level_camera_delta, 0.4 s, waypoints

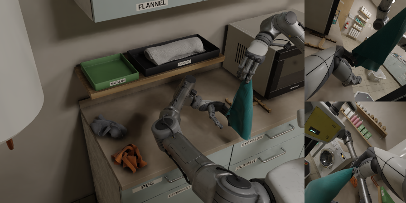R 352 653 1002, -37 91 -21, -47 -37 -80, 0, tips 19 54 131, 28 60 137, 7 55 135, -11 52 132. L 318 907 1032, 42 40 -81, -89 0 -46, 42, tips 14 -22 134, 24 -79 135, 6 -81 136, -11 -79 131. Base. Camera 996, 0 61 80, 100 1 0

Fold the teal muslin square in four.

R500500500500500500500t503528483i492475488m499489494r500500500 L505488494486502493489t501494500i500504500m500504500r500503500 B500500500
